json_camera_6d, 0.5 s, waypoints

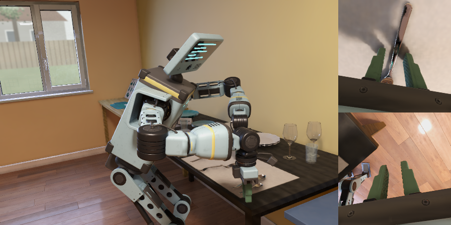R 270 291 934, 8 97 21, -1 21 -98, 22. L 365 248 1373, 7 98 20, 39 16 -91, 32. Base. Camera 566, -7 -98 -21
{"right": {"position": [0.270, 0.291, 0.934], "rotation": [0.996, -0.080, -0.029, -0.012, 0.209, -0.978], "gripper": 0.022}, "left": {"position": [0.365, 0.248, 1.373], "rotation": [0.920, -0.145, 0.365, 0.386, 0.160, -0.909], "gripper": 0.032}, "base": [0.000, 0.000, 0.000]}

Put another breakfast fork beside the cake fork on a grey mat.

{"right": {"position": [0.270, 0.291, 0.934], "rotation": [0.996, -0.080, -0.029, -0.012, 0.209, -0.978], "gripper": 0.022}, "left": {"position": [0.365, 0.247, 1.373], "rotation": [0.920, -0.145, 0.365, 0.385, 0.160, -0.909], "gripper": 0.000}, "base": [0.000, 0.000, 0.000]}
